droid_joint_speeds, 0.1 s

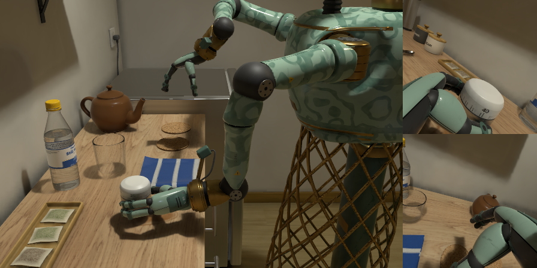R joints 111 23 77 115 65 85 -49, 430 -40 185, 16 26 -95, 86 -52 1, 81, tips 13 -11 103, 18 90 104, 3 90 105. L joints 92 30 3 91 -26 75 77, 501 284 48, 79 -55 -28, -57 -82 0, 55, tips 13 -6 105, 17 -73 105, 4 -74 105. Torso joints 674. Camera 357 927 459, 1 -92 -39, -100 -1 -1

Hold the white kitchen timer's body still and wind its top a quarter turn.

[0.00, 0.00, 0.00, 0.00, 0.00, 0.00, 0.00, 0.00, 0.000, 0.000, 0.000, 0.000, 0.000, 0.000, 0.000, 0.000, 0.000, -0.47, -0.04, 0.13, -0.56, -0.01, -0.09, 0.19, 0.50, 0.000, 0.000, 0.000, 0.000, 0.000, 0.000, 0.000, 0.000, 0.000, 0.000]
